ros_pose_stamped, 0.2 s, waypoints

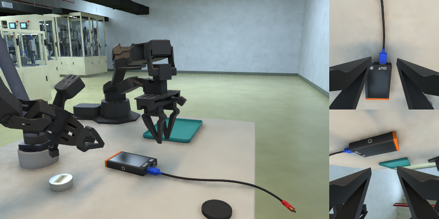R 199 -60 95, 44 73 -52, -84 54 4, 37. L 354 -33 104, 3 -4 -100, -32 -95 3, 36. Camera 450 -603 309, -15 96 -24, 99 15 -1
right_pose: {position: {x: 0.1990, y: -0.0598, z: 0.0945}, orientation: {x: -0.407, y: 0.772, z: 0.249, w: 0.420}}
right_gripper: {position: 0.0366}
left_pose: {position: {x: 0.3542, y: -0.0334, z: 0.1039}, orientation: {x: 0.986, y: -0.162, z: 0.018, w: 0.017}}
left_gripper: {position: 0.0360}

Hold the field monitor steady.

idle: true
